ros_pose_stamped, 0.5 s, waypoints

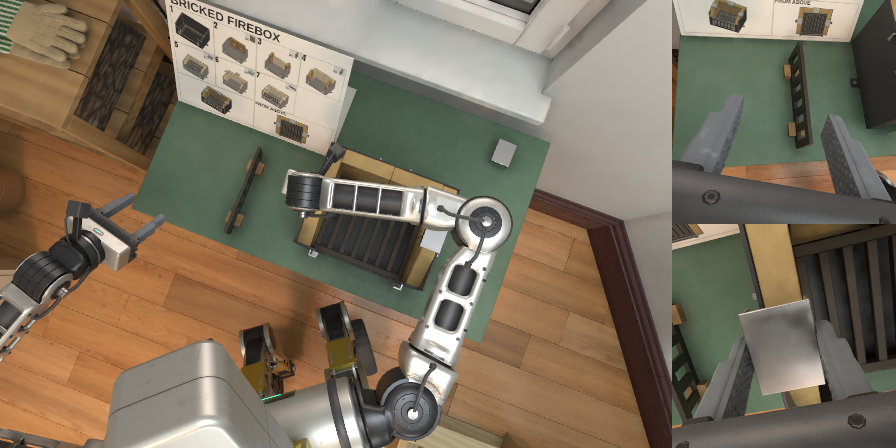R 447 -182 200, 16 -11 -98, -60 -80 0, 46. L 478 140 324, 44 -54 -72, -77 -64 0, 59. Base. Camera 273 -179 1184, 10 -2 -100, -28 -96 -1
right_pose: {position: {x: 0.4474, y: -0.1824, z: 0.2002}, orientation: {x: 0.945, y: -0.312, z: 0.092, w: 0.029}}
right_gripper: {position: 0.0456}
left_pose: {position: {x: 0.4782, y: 0.1400, z: 0.3241}, orientation: {x: 0.838, y: -0.394, z: 0.340, w: 0.163}}
left_gripper: {position: 0.0592}
base: {forward: 0.0000, left: 0.0000, turn_left: 0.000}

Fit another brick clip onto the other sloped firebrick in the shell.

right_pose: {position: {x: 0.4463, y: -0.1816, z: 0.1893}, orientation: {x: 0.943, y: -0.317, z: 0.094, w: 0.030}}
right_gripper: {position: 0.0356}
left_pose: {position: {x: 0.4782, y: 0.1401, z: 0.3242}, orientation: {x: 0.838, y: -0.394, z: 0.340, w: 0.163}}
